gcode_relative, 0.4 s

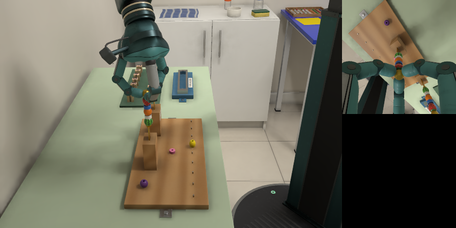R 607 -63 186, 0 0 -100, -23 -97 0, 12, tips 0 -14 136, 12 7 136, -12 7 136. Base. Camera 927 484 504, -50 -71 -49, -81 58 -3

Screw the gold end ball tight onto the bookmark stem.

G91 G1 X-0.7 Y-0.4 Z0.6 A0.1 B0.0 C-47.2 S0.0
